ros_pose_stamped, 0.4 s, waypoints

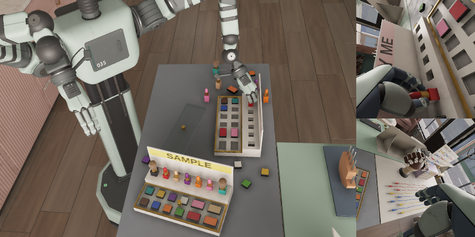R 462 -187 449, 0 0 -100, 100 0 0, 81, tips 13 -10 103, 18 89 104, 3 90 105, -11 90 102. L 379 455 80, 8 31 -95, -98 19 -2, 9, tips 13 -28 104, 20 -50 105, 5 -50 105, -8 -36 47. Base. Camera 1184 -269 1120, -62 30 -72, 52 85 -10
right_pose: {position: {x: 0.4619, y: -0.1867, z: 0.4493}, orientation: {x: -0.707, y: -0.707, z: 0.001, w: 0.001}}
right_gripper: {position: 0.0806}
right_thumb: {thumb_x: 0.0125, thumb_y: -0.0103, thumb_z: 0.1033}
right_index: {index_x: 0.0178, index_y: 0.0890, index_z: 0.1043}
right_middle: {middle_x: 0.0033, middle_y: 0.0896, middle_z: 0.1053}
right_ring: {ring_x: -0.0106, ring_y: 0.0899, ring_z: 0.1022}
left_pose: {position: {x: 0.3792, y: 0.4552, z: 0.0803}, orientation: {x: -0.631, y: 0.759, z: 0.095, w: 0.130}}
left_gripper: {position: 0.0092}
left_thumb: {thumb_x: 0.0129, thumb_y: -0.0280, thumb_z: 0.1041}
left_index: {index_x: 0.0201, index_y: -0.0499, index_z: 0.1051}
left_middle: {middle_x: 0.0047, middle_y: -0.0496, middle_z: 0.1046}
left_ring: {ring_x: -0.0083, ring_y: -0.0364, ring_z: 0.0471}
base: {forward: 0.0000, left: 0.0000, turn_left: 0.000}

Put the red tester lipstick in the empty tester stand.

right_pose: {position: {x: 0.4618, y: -0.1867, z: 0.4493}, orientation: {x: -0.707, y: -0.707, z: 0.000, w: 0.000}}
left_pose: {position: {x: 0.3792, y: 0.4549, z: 0.0800}, orientation: {x: -0.631, y: 0.759, z: 0.095, w: 0.130}}
left_gripper: {position: 0.0066}
left_thumb: {thumb_x: 0.0129, thumb_y: -0.0270, thumb_z: 0.1041}
left_index: {index_x: 0.0201, index_y: -0.0509, index_z: 0.1051}
left_middle: {middle_x: 0.0047, middle_y: -0.0507, middle_z: 0.1046}
left_ring: {ring_x: -0.0083, ring_y: -0.0365, ring_z: 0.0471}
base: {forward: -0.0001, left: 0.0001, turn_left: -0.001}
